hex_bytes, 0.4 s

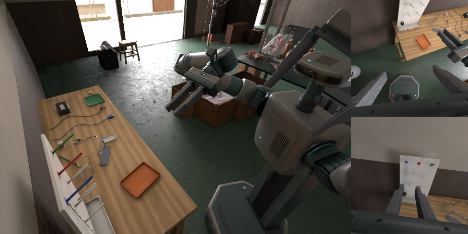R 4 347 470, -69 43 -58, -62 5 78, 31. L 258 212 320, -36 93 12, -40 -27 88, 128. Camera 1659, 2 62 78, 100 -3 0

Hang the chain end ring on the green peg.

8D6724CAA7947BD7E7D698027FB800800800800000
